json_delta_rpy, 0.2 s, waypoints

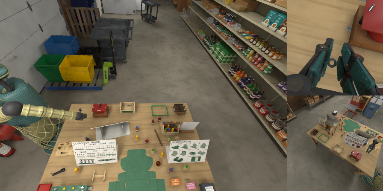R 682 74 181, -22 50 -84, 96 25 -11, 19. Base. Camera 1469 -595 1518, -9 66 -75, 98 20 6

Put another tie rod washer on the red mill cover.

{"arm": {"position": {"x": 1.5, "y": 105.7, "z": 18.1}, "rotation": {"roll": 8.4, "pitch": -0.6, "yaw": 20.7}, "grip": 0.14}, "base": {"forward": 0.1, "left": 0.0, "turn_left": 0.0}}
